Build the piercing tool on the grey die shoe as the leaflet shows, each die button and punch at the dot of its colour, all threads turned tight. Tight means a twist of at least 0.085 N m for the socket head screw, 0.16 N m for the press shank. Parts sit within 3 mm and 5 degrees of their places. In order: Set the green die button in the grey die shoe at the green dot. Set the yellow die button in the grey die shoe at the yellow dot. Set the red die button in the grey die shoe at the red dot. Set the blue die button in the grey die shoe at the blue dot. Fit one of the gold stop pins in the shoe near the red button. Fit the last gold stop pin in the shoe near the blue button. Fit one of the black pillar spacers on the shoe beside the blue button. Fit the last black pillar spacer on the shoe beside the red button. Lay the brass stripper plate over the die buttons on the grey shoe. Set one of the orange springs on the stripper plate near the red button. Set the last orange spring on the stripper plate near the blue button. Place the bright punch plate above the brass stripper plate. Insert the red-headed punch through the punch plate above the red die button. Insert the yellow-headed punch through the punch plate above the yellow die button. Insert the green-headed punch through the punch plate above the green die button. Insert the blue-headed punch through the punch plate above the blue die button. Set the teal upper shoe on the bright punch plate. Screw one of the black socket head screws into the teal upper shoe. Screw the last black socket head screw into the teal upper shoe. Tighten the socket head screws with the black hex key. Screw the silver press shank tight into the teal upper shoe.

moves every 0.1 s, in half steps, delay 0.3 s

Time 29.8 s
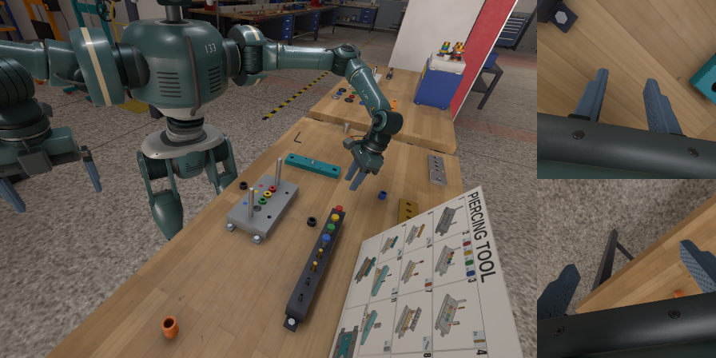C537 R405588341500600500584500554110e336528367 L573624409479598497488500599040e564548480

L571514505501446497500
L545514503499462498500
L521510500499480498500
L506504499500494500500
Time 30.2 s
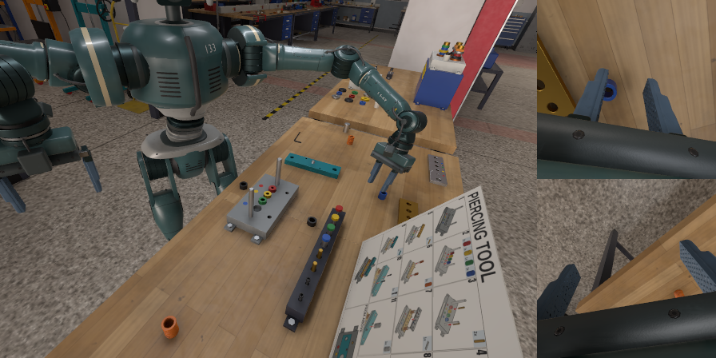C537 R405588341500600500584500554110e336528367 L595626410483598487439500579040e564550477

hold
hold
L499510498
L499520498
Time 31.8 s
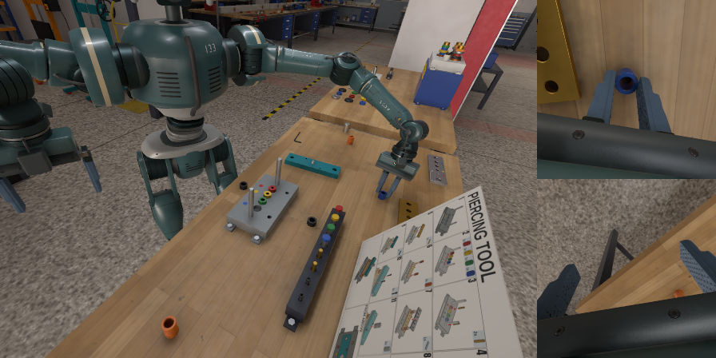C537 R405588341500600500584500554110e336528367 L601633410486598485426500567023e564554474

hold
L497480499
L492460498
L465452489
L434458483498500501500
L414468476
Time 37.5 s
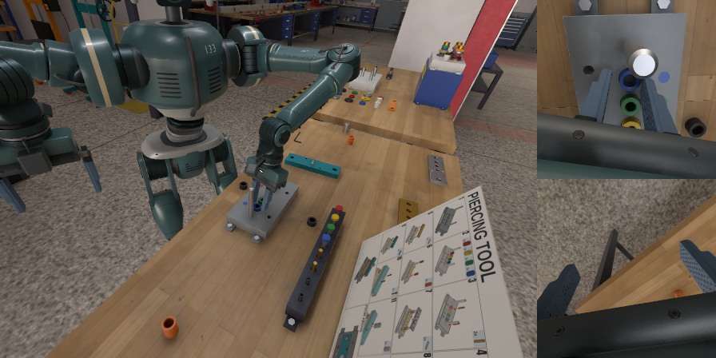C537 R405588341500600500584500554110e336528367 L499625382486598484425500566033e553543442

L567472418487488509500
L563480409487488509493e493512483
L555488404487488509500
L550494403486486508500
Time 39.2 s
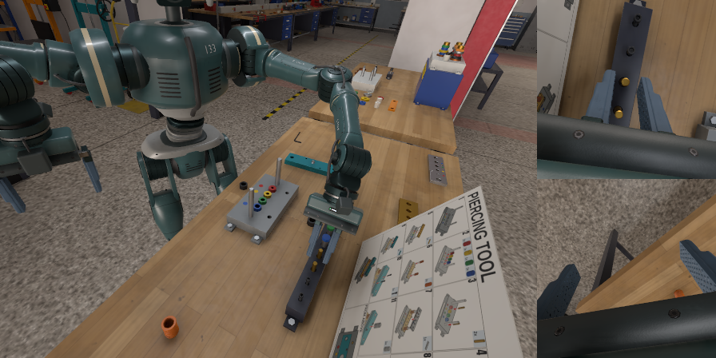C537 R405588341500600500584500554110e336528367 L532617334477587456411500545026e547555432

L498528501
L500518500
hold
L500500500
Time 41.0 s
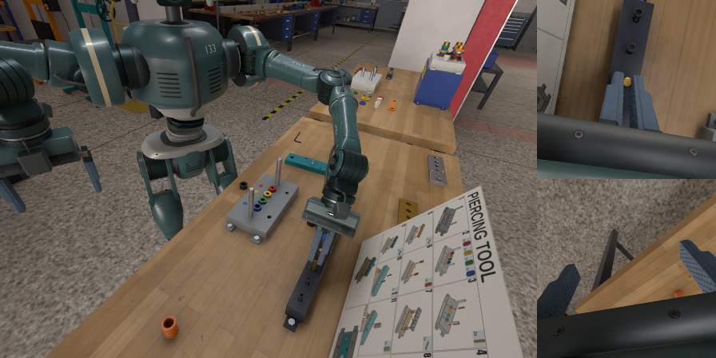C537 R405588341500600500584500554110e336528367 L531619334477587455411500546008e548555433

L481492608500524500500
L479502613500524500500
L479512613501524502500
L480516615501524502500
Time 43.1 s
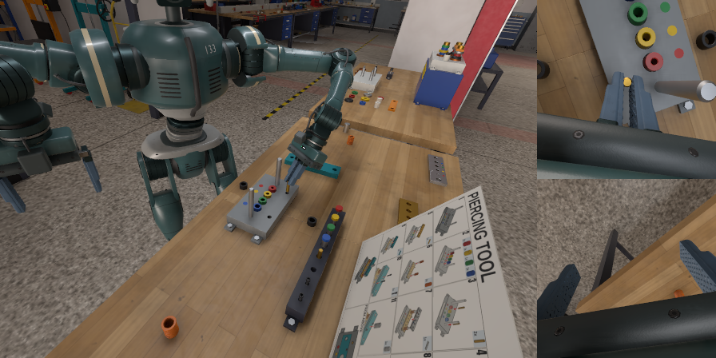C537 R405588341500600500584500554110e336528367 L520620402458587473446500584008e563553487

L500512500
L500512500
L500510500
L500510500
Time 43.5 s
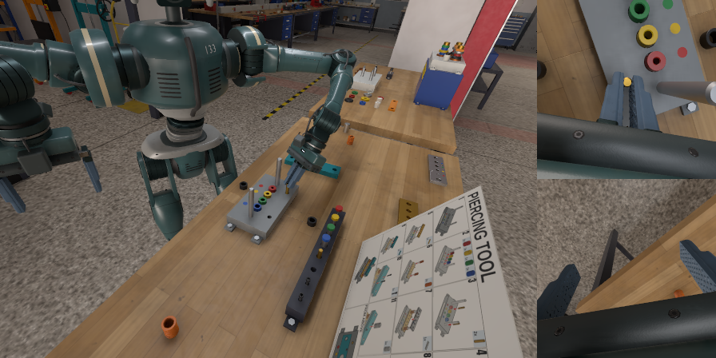C537 R405588341500600500584500554110e336528367 L520623402458587473446500584008e564554486

L500510500
hold
hold
L500500500
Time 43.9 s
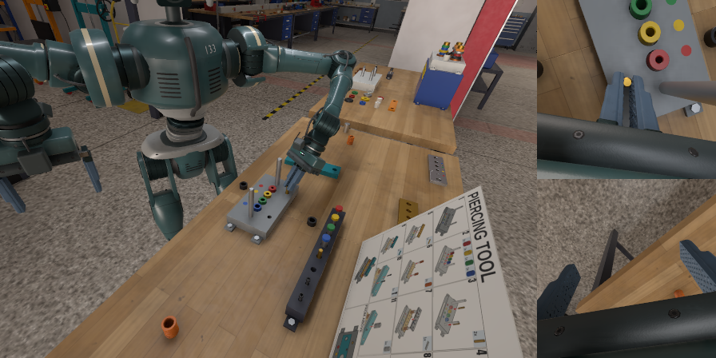C537 R405588341500600500584500554110e336528367 L520625402458587473446500584008e564555486

hold
hold
hold
L500500500500500500511
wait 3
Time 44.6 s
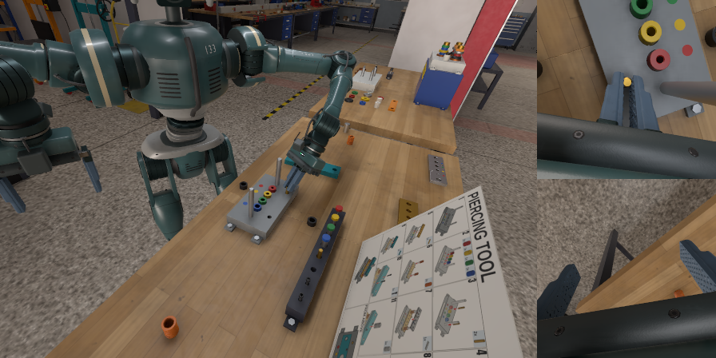C537 R405588341500600500584500554110e336528367 L520626402458587473446500584008e564555486

hold
hold
hold
Re501492497 L500482500e500486500
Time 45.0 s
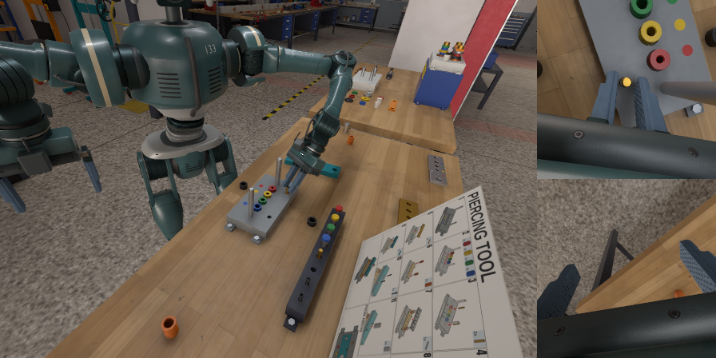C537 R405588341500600500584500554110e336528367 L520626402458587473446500584019e564555486

L502464495502498499500
L510462472503490496500
L516470446505482493500
L523476417506478490500
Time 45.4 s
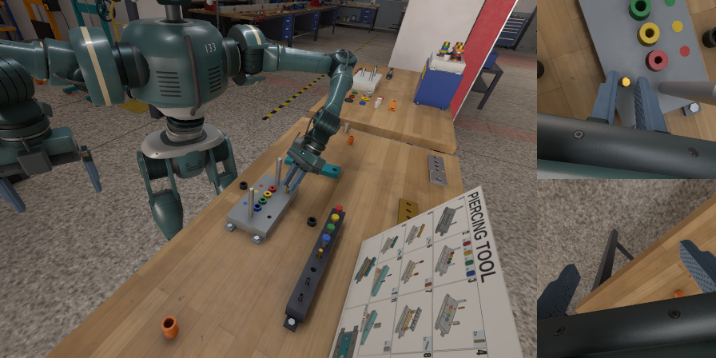C537 R405588341500600500584500554110e336528367 L520623402458587473446500584019e564554486

L528486396508476489507
L530492391509474491500e487484396
L530494391509474491500e479482393
L531494393509474491500
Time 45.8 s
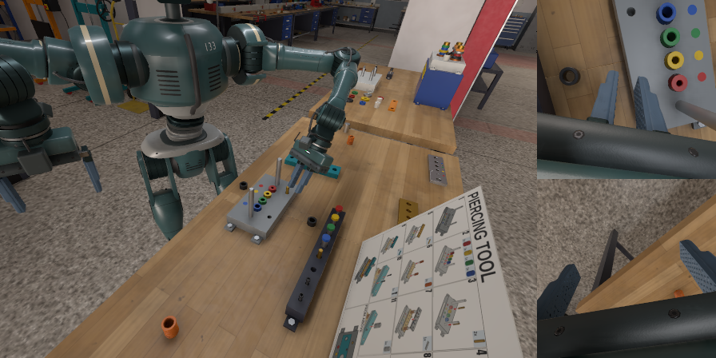C537 R405588341500600500584500554110e336527367 L524617388467590471435500576019e564551477

L531496390509474491500
L532498392509474491500
L529504398510474493500
L522510422508478493500
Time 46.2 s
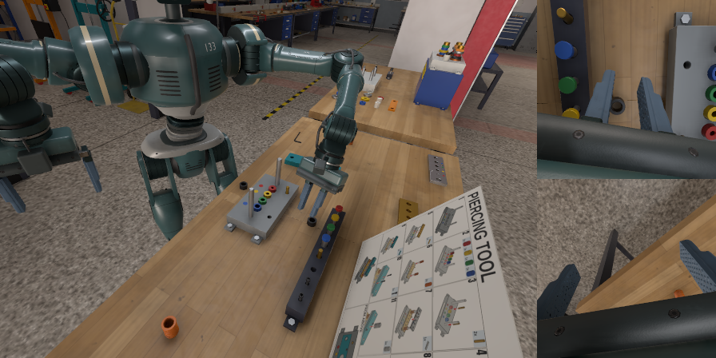C537 R405588341500600500584500554110e336527367 L530615364478594473422499562026e559548454

L515516449506484494500
L511512474
L505504493502496499500
hold
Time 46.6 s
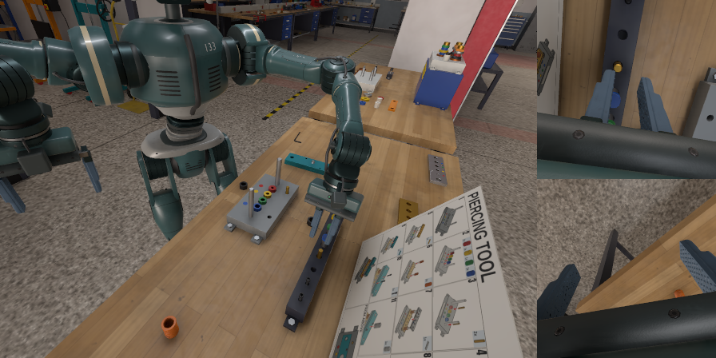C537 R405588341500600500584500554110e336527367 L536617344487596477412500547026e546550431

hold
L498516501
L499530503497500499500
L499536503
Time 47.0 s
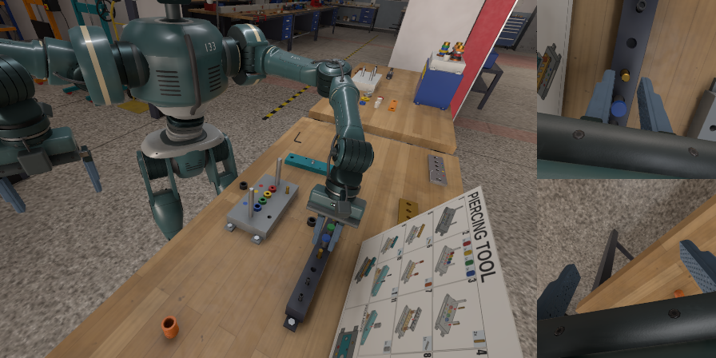C537 R405588341500600500584500554110e336527367 L536617343488597477411499545026e545550429

L500528500
L500518500
hold
hold
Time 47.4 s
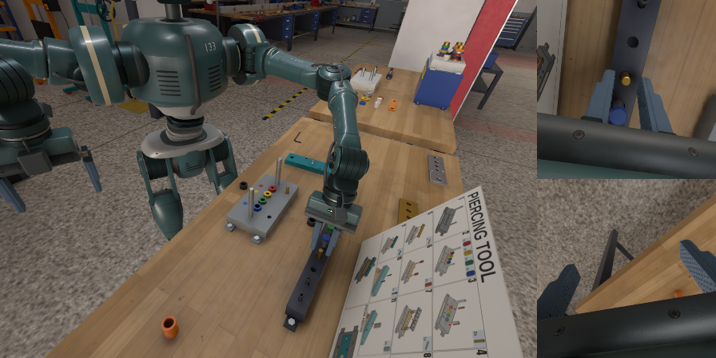C537 R405588341500600500584500554110e336527367 L536623343488596476411500545026e546553430

L500500500500500500474
hold
hold
hold
hold
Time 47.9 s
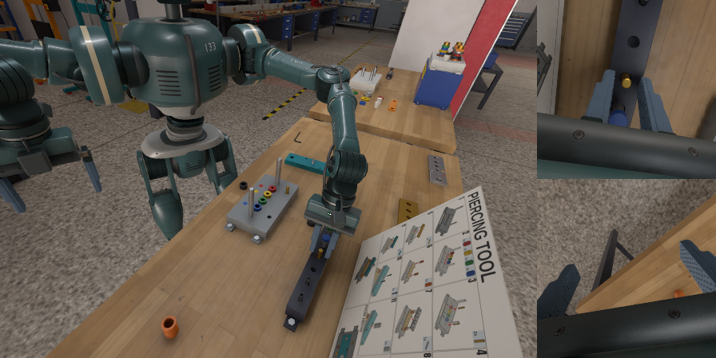C537 R405588341500600500584500554110e336527367 L536625343488596476411500545026e545554430

hold
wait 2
L500480500
L500460500
L497448504
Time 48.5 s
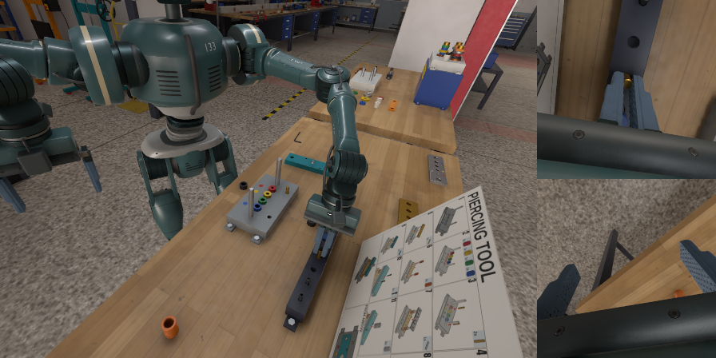C537 R405588341500600500584500554110e336527367 L536625343488596476411500545008e545554430

L494454510
L482468530
L468486551e528472539
L457504568
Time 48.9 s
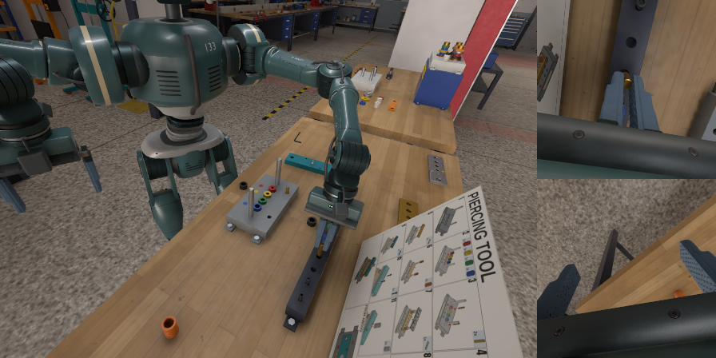C537 R405588341500600500584500554110e336527367 L536618344488596476411500545008e546550431

L447512574
L437516577
L434516572502502499500
L431516562
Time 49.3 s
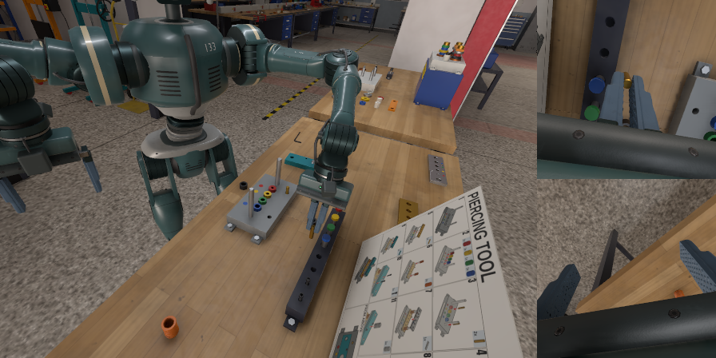C537 R405588341500600500584500554110e336528367 L530614353489596476411501545008e552545439

L429518554
L444514539501500502500e500496500
L461510525e498494496
L479504511
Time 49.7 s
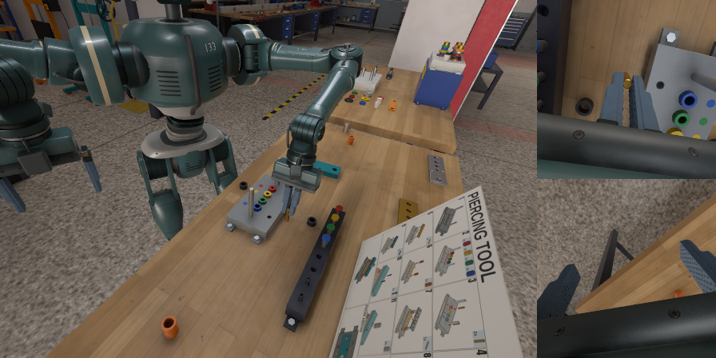C537 R405588341500600500584500554110e336528367 L516618369489597476411501546008e556543446

hold
L498500501
L500500500
hold
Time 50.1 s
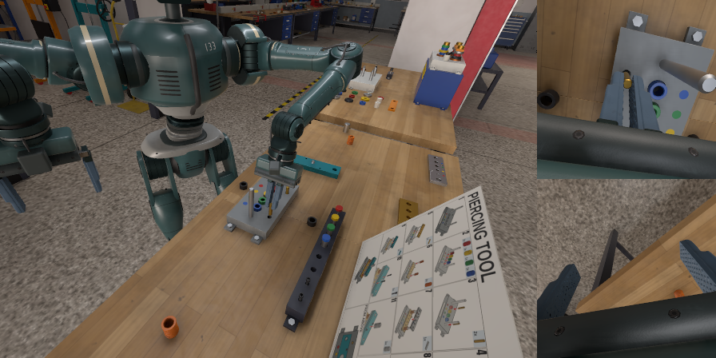C537 R405588341500600500584500554110e336527367 L507620375489597477411501546008e555542445

L500504500
L500510500
L500512500
L501512502
L501512502
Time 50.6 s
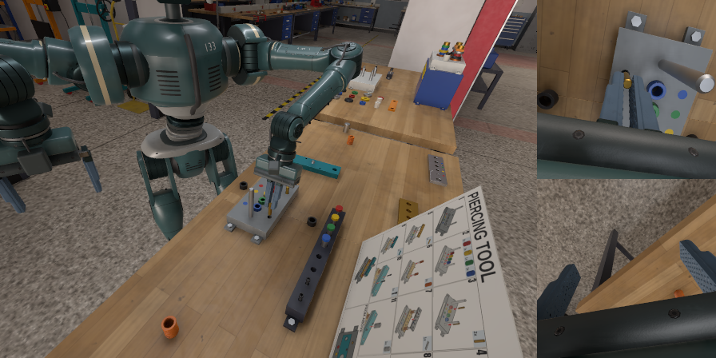C537 R405588341500600500584500554110e336527367 L507620375489597477411500546008e555542445

L500512500
L500512500
L500510500
L500510500
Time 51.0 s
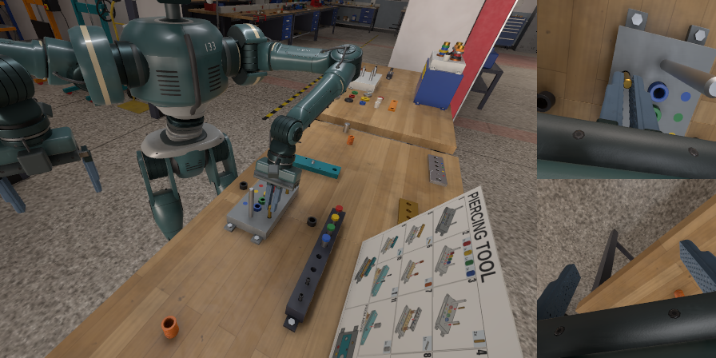C537 R405588341500600500584500554110e336527367 L507623375489597477411500546008e555544445

L500512500
L500512500
L500508500
hold
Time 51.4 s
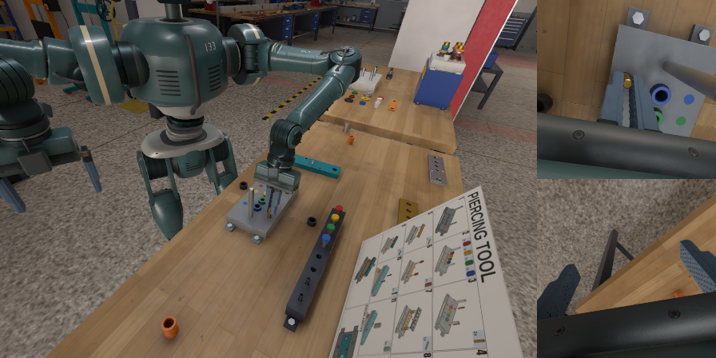C537 R405588341500600500584500554110e336527367 L507625375489597477411500546008e555545445

L500504500501500502500
hold
hold
L500500500
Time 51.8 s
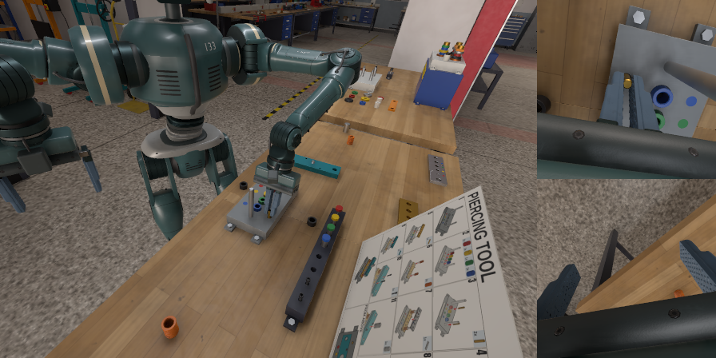C537 R405588341500600500584500554110e336527367 L507626375489597477411500546008e555546444

hold
hold
hold
L500500500500500500511
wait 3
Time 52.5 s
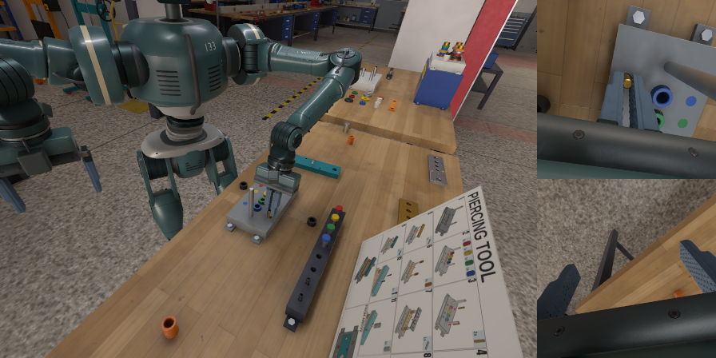C537 R405588341500600500584500554110e336527367 L507626375488597477411500546008e555546445

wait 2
L500482500
L504468500498496501500
L521468500494478501500
L543482504490460503500
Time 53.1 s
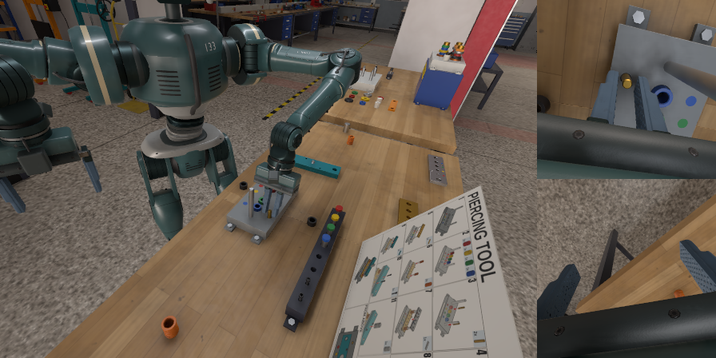C537 R405588341500600500584500554110e336527367 L507627375488597477411500546019e555546445

L574498506484446504500
L595512508481438503524
L601522509482436501500e518518559
Re500500500 L594528510483438498500e513520545
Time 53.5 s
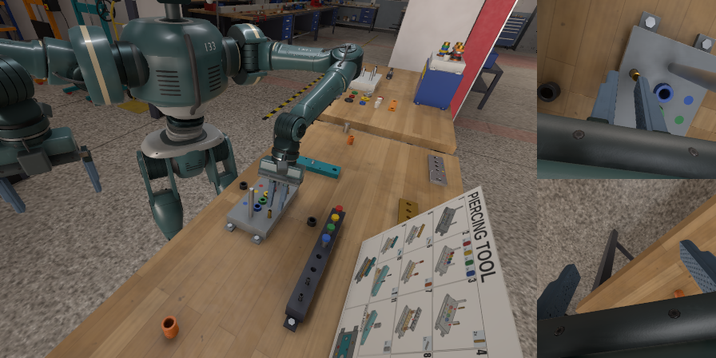C537 R405588341500600500584500554110e336527367 L511621376491595471405500532019e557544450

L567528507486450499500e508524527
L543526504489464497500e506518511
L520518503495482498500e500514504
hold
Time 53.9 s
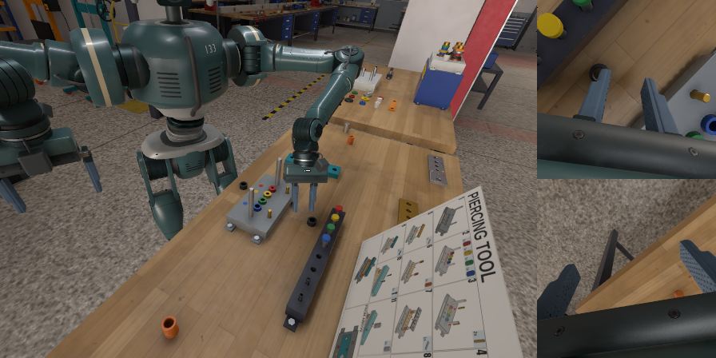C537 R405588341500600500584500554110e336528367 L532625377506591458401500486039e562548462

hold
hold
L497514499502500499500
L497528499
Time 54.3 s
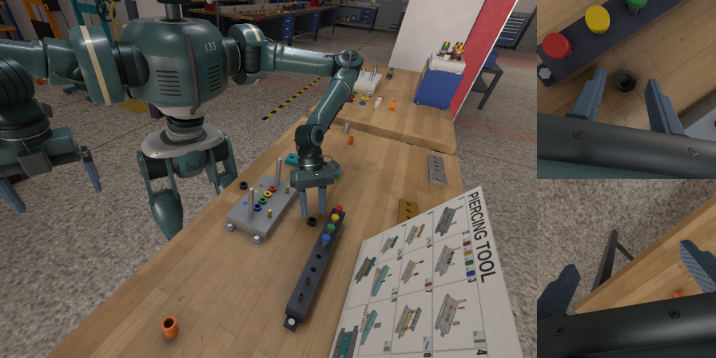C537 R405588341500600500584500554110e336527367 L538628378514588455405500469043e562550464

L500532500
L502528499
L500516500
hold
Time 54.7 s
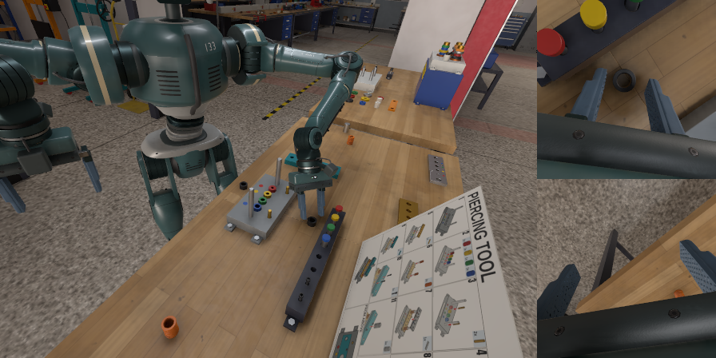C537 R405588341500600500584500554110e336527367 L537631378515588456405500470043e562552463

hold
L500500500500500500473
hold
hold
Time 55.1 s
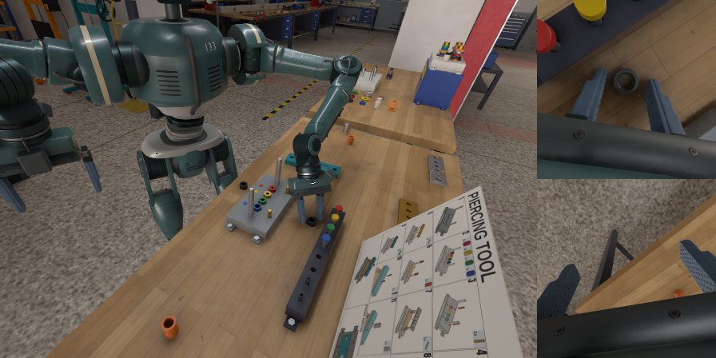C537 R405588341500600500584500554110e336527367 L537635378515588456405500470043e562554462

hold
hold
hold
hold
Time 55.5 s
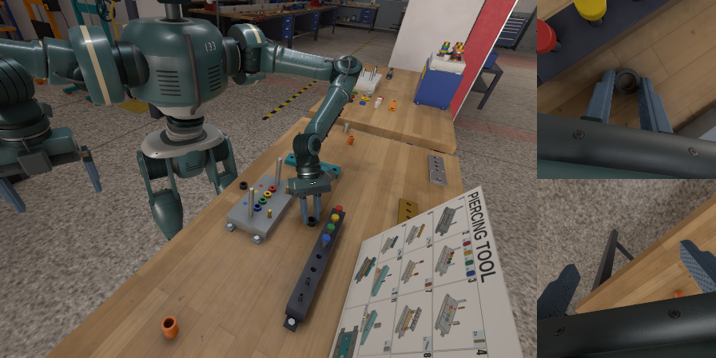C537 R405588341500600500584500554110e336527367 L537635378515588456405500469026e562554462

hold
L500482500500502500500
L497460499500504500500
Re502500499 L486436494500512500500e501464506
L469424489500520500500e499454498
L452420483500522500500
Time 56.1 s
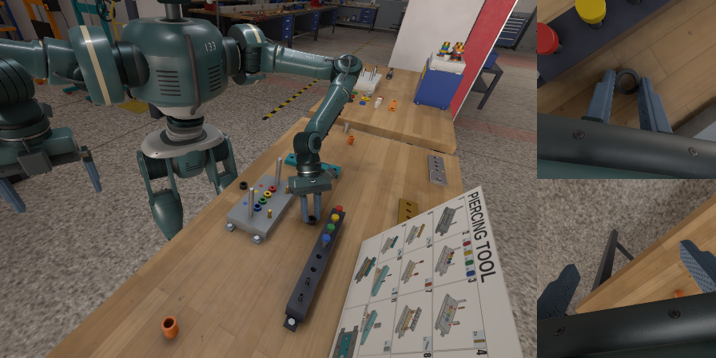C537 R405588341500600500584500554110e336527367 L537632378514588455404500471025e562553463

L440424478500524500500
L433432477500524500500
L426434476498524501500
L418444483498526501500e483468464
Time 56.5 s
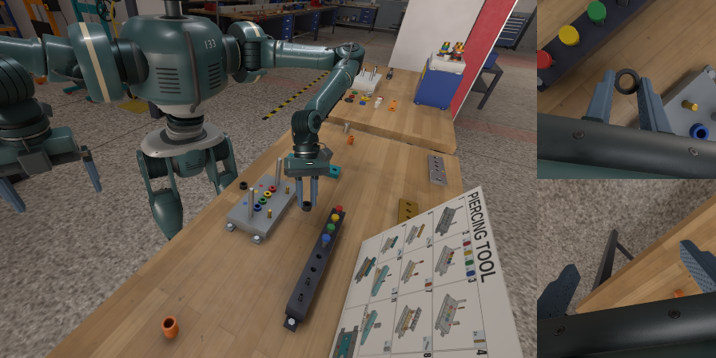C537 R405588341500600500584500554110e336526367 L529616375508588454401501484025e562545463

L412454493500526500500
L408468506501526502500
L413482515501524502500
L431498519500518500500
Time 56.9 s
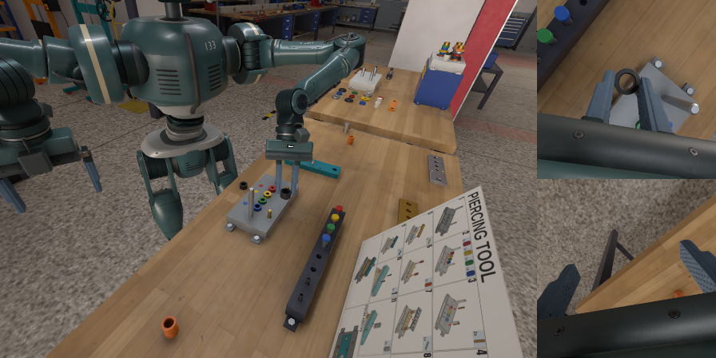C537 R405589341500600500584500554110e336527367 L513603371499588453400501503025e559538456

L452504517498512501500
L476504511
L495502503500502500500
hold
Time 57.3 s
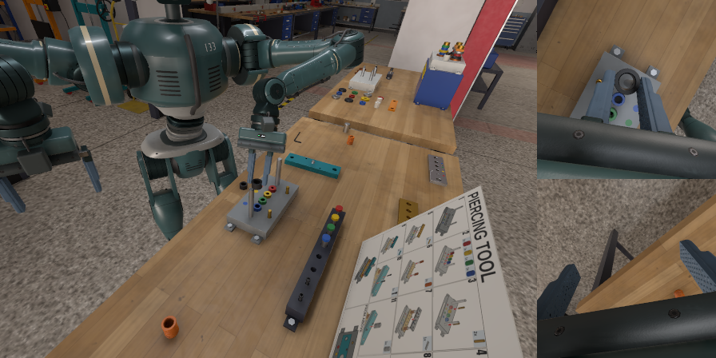C537 R405588341500600500584500554110e336528367 L496600375492588454402501519025e556535449

hold
hold
L501504502
L501508502
L499512503501500502500
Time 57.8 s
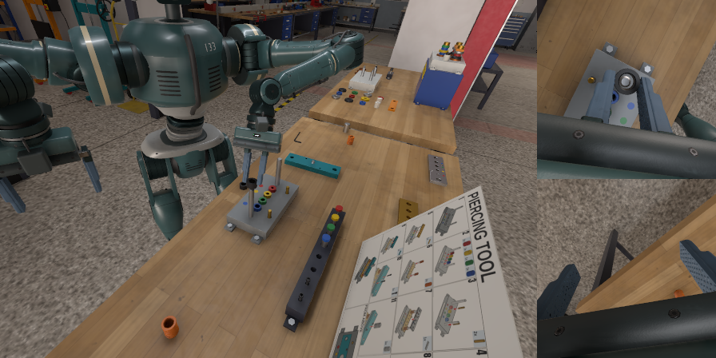C537 R405588341500600500584500554110e336528367 L494601375491588454402500521025e556536448

L498512501
L500512500e498498496
L500510500e498500496
L500510500e498502496
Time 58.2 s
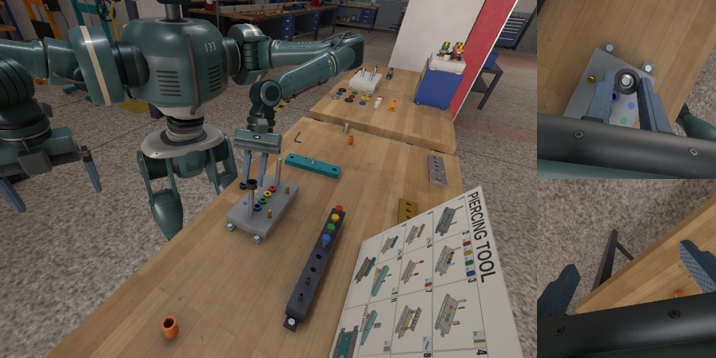C537 R405588341500600500584500554110e336528367 L494602376490588454402500520025e556537448

Le499504498
hold
hold
hold
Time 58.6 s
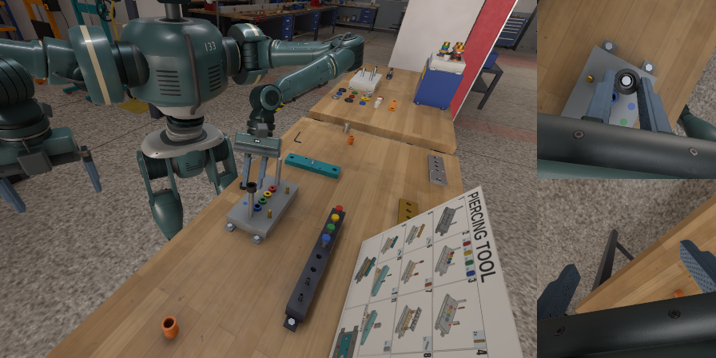C537 R405588341500600500584500554110e336527367 L494605376490588454402499520025e556537448

L500518500
L500536500
L500546500
L500550500
